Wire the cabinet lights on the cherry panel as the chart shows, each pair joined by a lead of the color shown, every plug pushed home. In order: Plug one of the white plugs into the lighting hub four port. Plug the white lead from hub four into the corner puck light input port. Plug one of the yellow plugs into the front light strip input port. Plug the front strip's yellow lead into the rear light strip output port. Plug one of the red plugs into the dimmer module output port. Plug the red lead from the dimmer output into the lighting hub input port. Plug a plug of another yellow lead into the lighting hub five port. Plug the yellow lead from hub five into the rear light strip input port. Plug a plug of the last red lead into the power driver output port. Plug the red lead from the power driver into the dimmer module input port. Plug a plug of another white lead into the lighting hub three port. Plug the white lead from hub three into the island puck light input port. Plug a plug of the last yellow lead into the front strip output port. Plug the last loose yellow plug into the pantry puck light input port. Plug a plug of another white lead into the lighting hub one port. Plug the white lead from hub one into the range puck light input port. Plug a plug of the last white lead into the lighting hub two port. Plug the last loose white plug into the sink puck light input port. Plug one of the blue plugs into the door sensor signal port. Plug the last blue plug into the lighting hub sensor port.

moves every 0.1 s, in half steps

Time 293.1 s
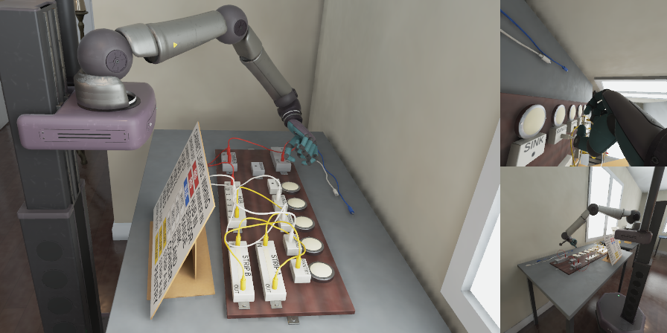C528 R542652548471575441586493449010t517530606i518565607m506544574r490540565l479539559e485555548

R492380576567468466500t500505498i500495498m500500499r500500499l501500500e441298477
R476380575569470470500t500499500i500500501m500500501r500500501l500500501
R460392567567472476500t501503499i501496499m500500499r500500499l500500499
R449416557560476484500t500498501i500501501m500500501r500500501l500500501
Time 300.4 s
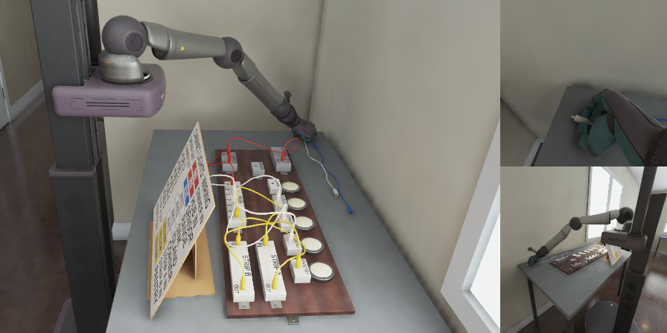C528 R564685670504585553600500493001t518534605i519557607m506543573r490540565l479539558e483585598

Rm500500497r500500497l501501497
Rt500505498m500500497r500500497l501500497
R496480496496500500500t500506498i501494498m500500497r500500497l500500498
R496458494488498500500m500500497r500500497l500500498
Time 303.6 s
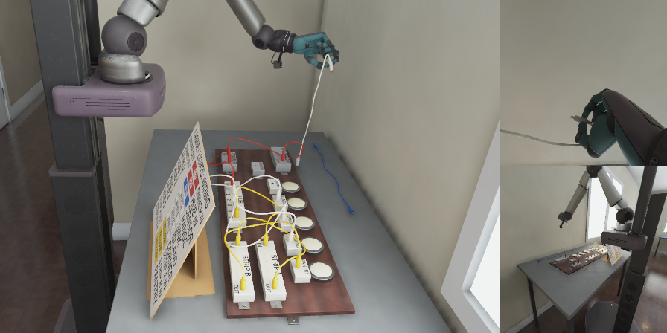C528 R562583570554535423583467544001t518534606i519556608m506545565r490542558l479541553e458501584

R427546374478482507500
R419558382478482507500
R415568394480482507500
R410576404482484510500
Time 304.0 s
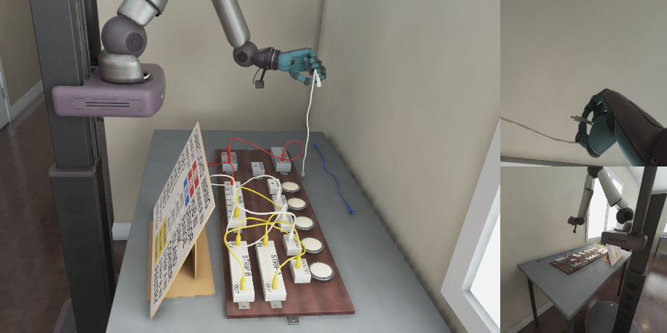C528 R550592551561527425579477556001t518534606i519556608m506545565r490542558l479541553e461501581

R408582414484488510500
R404586421486494510500
R404592429490500510500
R404594435494506512500
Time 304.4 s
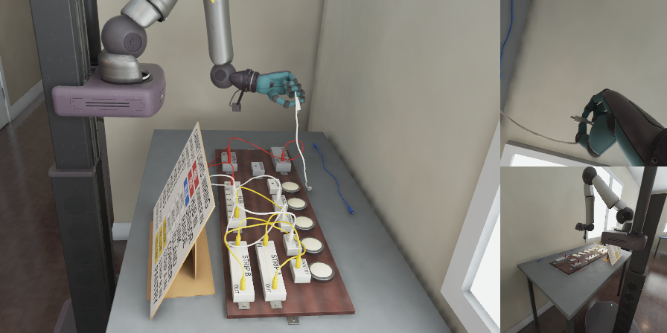C528 R535605538563524426577486562001t518534606i519556608m506545565r490542558l479541553e471510583

R405598442500516514500
R409598448506526516500
R411602454512536516500
R413604458516544516500t501504498m500500501
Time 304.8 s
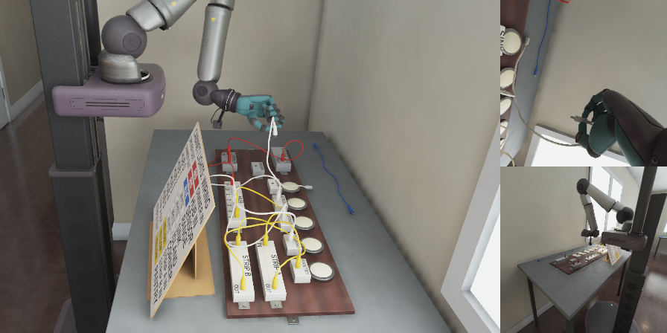C528 R520622529552530420585491552001t518534606i519556608m506545565r490542558l479541553e481524586

R415608464520548515500t501505498i501495497m500499500e546568489
R419612468524550513500i501494497m500500499r500501499l500501499
R423618474524546509500t500506497i501494496r500501498
R428622480522540507500t500507497i501493496m500501498
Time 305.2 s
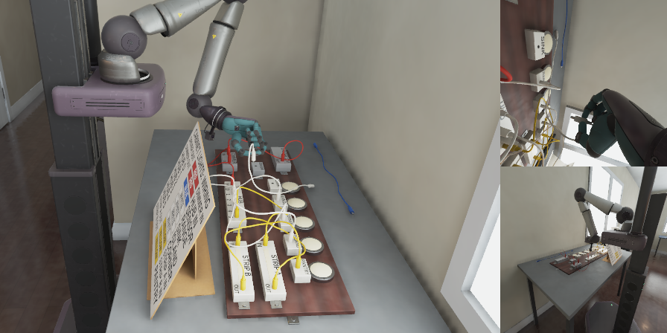C528 R507640524528543414596493527001t518534606i519556608m506544564r490543557l478542552e489536584

R438620486516530504500l500500499
R452612489512522502500
R466596493508516502500
R476576495
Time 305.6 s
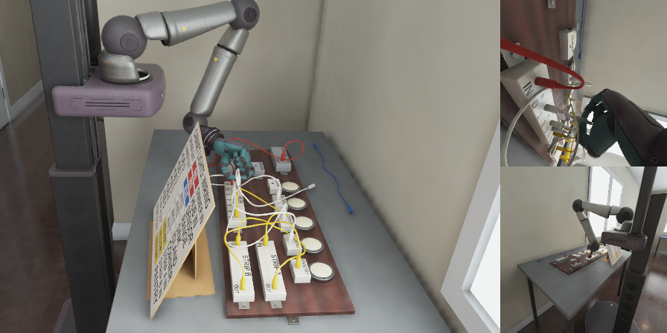C528 R498659522514550414599493513001t518535606i519556608m506545563r490543556l478542551e494554583

R484550498504506500500i501494497
Rt501504498i501496498
Rm500500501l500500501
R498502498m500499502r500499501
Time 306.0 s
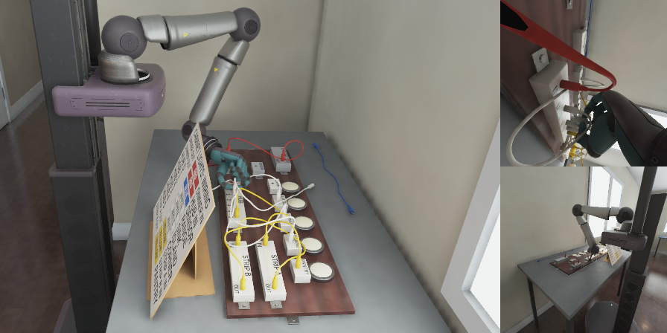C528 R496665522512551415599493510001t518534606i519556608m506545563r490543556l478542551e495560583

Rr500499502
Rl501499501
hold
hold
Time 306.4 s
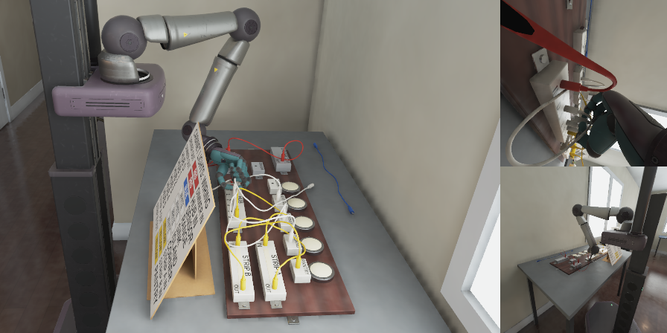C528 R496666522512551415599493510001t518534606i519556608m506544565r490542558l478541553e495560583

hold
hold
hold
R498508498500500502500
R500514498500500504500
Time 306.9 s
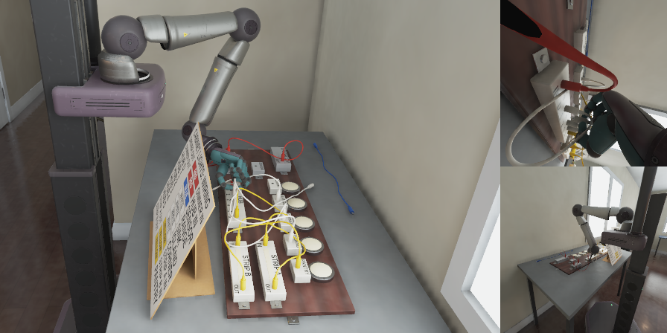C528 R496666522512551415599494510001t518534606i519556608m506544565r490542558l479541553e495560583

R500518498
R500516498
hold
hold
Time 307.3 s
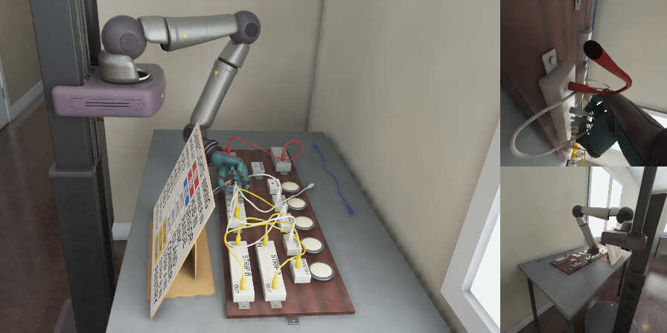C528 R496668522511551415599495510001t518534606i519556608m506544565r490542558l479541553e495562583

Rm500500501l500500501
Rt500505498
Ri501494497m500501499r500501499l500501499
Rt501506498r500501498
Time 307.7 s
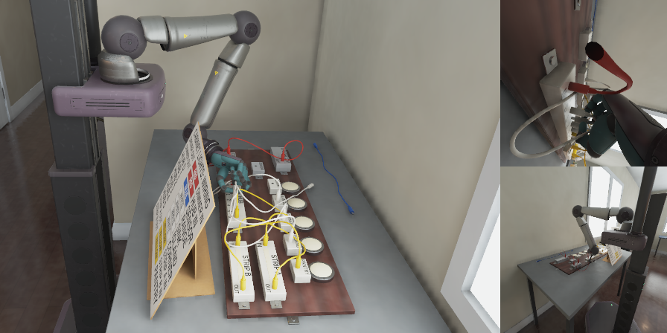C528 R496669522511551415599495510001t517535606i519556608m506545565r490542558l478541553e495562583

Rt502512494i502489493m500500499r500500499
R498502498t503519489i504482488
R496504498t504523485i505479484
Rt504524485m500500499r499501499
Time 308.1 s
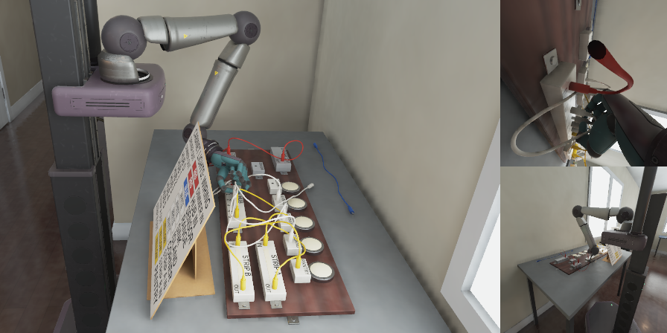C528 R496669522511551415599495510000t517535606i519556608m506544564r490542557l478542552e495563583

R498506498i505478484l500500499
R498508498
hold
hold
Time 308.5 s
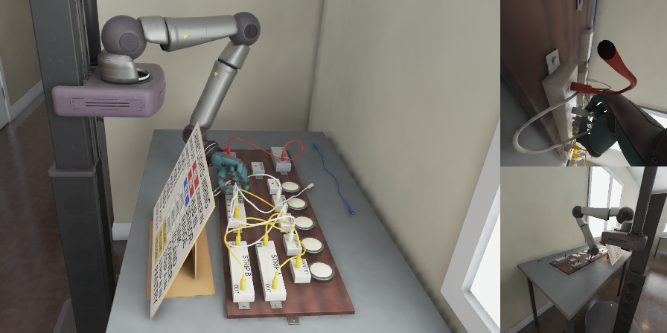C528 R496669522511551415599495510000t517536606i518556609m506545563r490543556l478542551e495563583

hold
hold
R496510500t504524484i505477482
R494514500
R494516500
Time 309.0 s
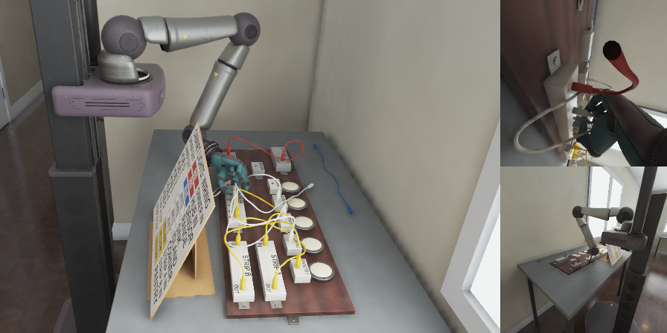C528 R496670522511551415599495510000t516536606i519556609m506545563r490543556l478542551e495564583

R496518500
R496518502
hold
R496512500
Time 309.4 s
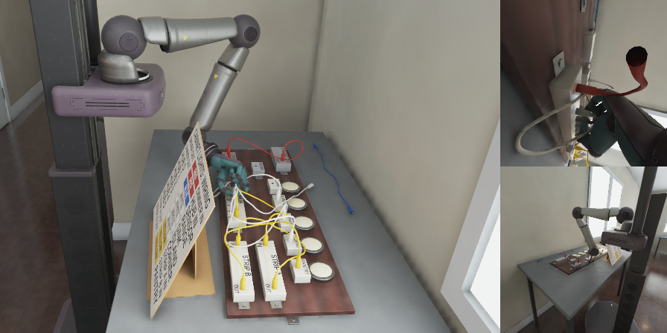C528 R496671522511551415599495510000t515536606i519557609m506544562r490543556l478542551e495565583

R496510500
hold
hold
R498504500t505521486i505479484l500500501
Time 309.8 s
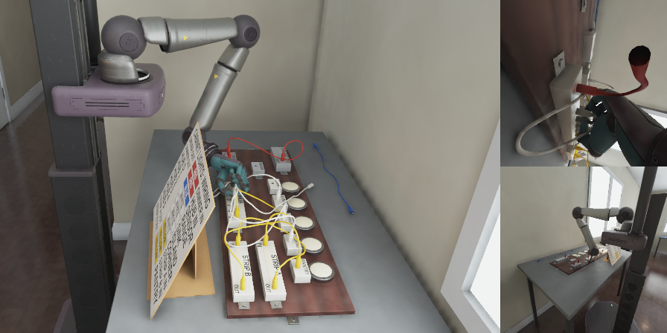C528 R496671522511551415599494510000t515536606i519557609m506544562r490543556l478542551e495565583

R498500498t503511494i502490492m500499505r500498503l501498502
R498498498500500500500t502497500i499505497m500499509r500498507l501499504
R500496500t502491500i499510498r500498508l501499505
R502480512t502490501i499511499m500500507l500499504
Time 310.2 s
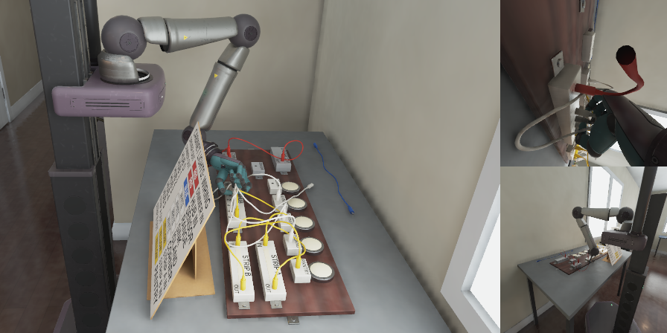C528 R496670522511552415599495510007t517531606i518563607m506543569r490541564l478540556e495565583

R505460524502500500500t500492501i499507501m500500505r500499503l500500502
R517438536510506502500t500498500i500502501m500501507l500500502e494402486
R529420541522514503500r500500501
R547404545534522505500i500499500m500501501l501499502
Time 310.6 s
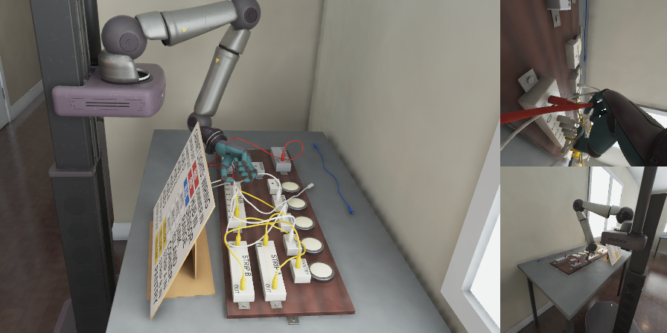C528 R499661528507558419600495505014t518526607i518567608m506544576r490540566l478540558e495551582

R565396552544528507500l501500501
R588416560552534503500l501500501
R606446569556538499500t500502500i500499500l500500501
R620484573556540491500t500504499i501496499m500500499r500500499l500499500
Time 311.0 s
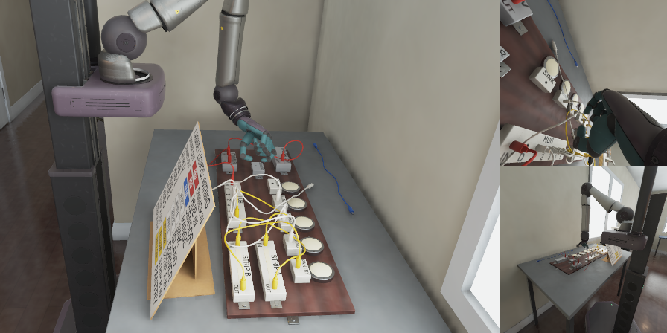C528 R512650539492578438599498485013t518528606i517567608m506544575r490540566l479539559e489522568

R628510573556540485500t500503500i500497500r501500500
R628530569555540481500t500505498i501495498m500500498r500500499l500500499
R626542565555538481500t500500501i500500501m500500501r500500501l500500501
R623554559556534485500t500502499i500496499m500500499r500500499l500501500
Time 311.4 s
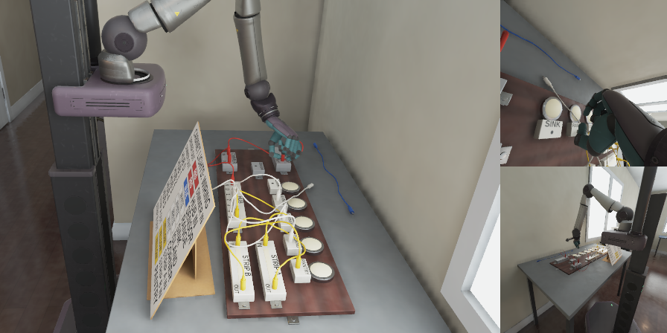C528 R533656552489594466593497463007t518532606i518563607m506544574r490540566l478539559e491522560

R617564555558530490500t500498501i499501501m500500501r500500501l501500501
R601572549556526493500
R583578542554522495500
R559576530546518495500i500501500
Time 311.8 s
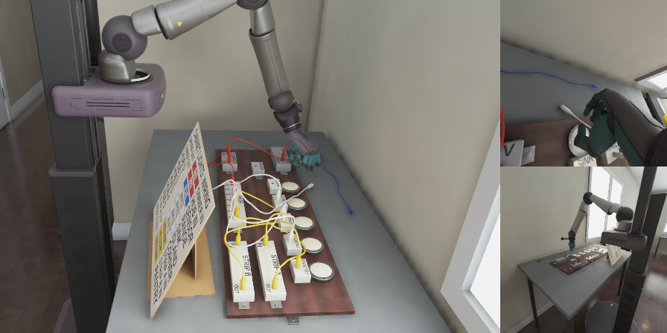C528 R549668561490599498586508450009t518530606i518564608m506544574r490540566l479539560e498532552

R540568519536516493500
R520546511522512495500
hold
hold
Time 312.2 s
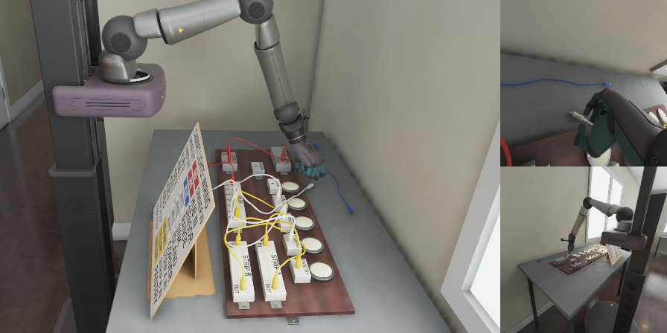C528 R554675564492599511583512446009t518530606i518564608m506544574r490540566l479539560e501541549

hold
R498502498
hold
R500504496504500494500
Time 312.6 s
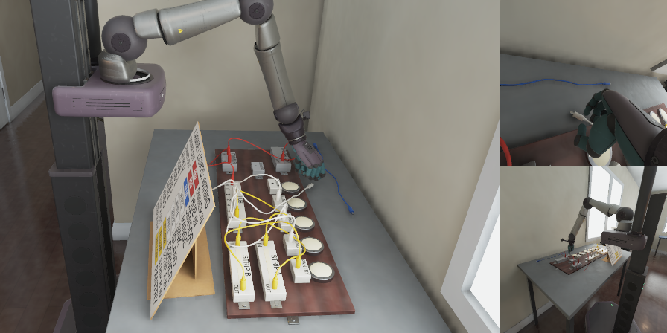C528 R554675564493599511583512446009t518530606i518564608m506544574r490540566l479539560e501541549

R502508492512500488500
R504516488520500483500
R504520484527500481500
R502522484529502479500
